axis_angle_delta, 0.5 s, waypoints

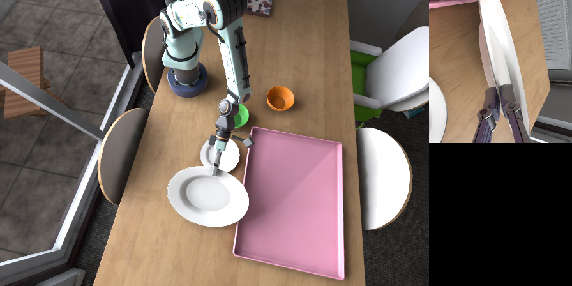R 200 -387 868, -3 -82 -57, -1 -57 82, 3. Camera 217 -499 1466, -6 32 -95, 98 20 0

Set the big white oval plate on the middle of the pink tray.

position: 21.5 4.6 0.2; rotation: -0.15 -0.04 0.99 13.3; gripper: 0.0
